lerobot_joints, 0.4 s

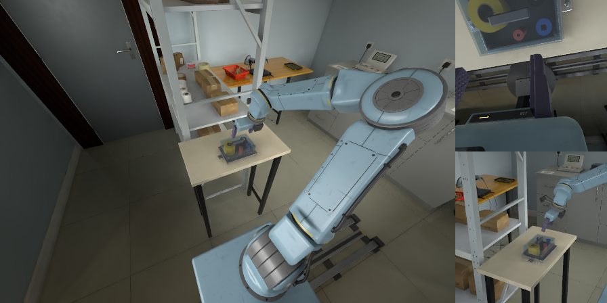R joints 82 35 82 116 -62 53 -171, 493 -163 166, 34 -1 -94, 0 -100 0, 72. Torso joints 471. Camera 14 152 610, 64 -28 -71, -40 -92 0
{"j1.pos": 82.3, "j2.pos": 35.3, "j3.pos": 82.0, "j4.pos": 116.4, "j5.pos": -62.2, "j6.pos": 53.0, "j7.pos": -171.1, "grip.pos": 100, "t1.pos": 470.8}

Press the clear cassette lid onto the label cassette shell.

{"done": true}
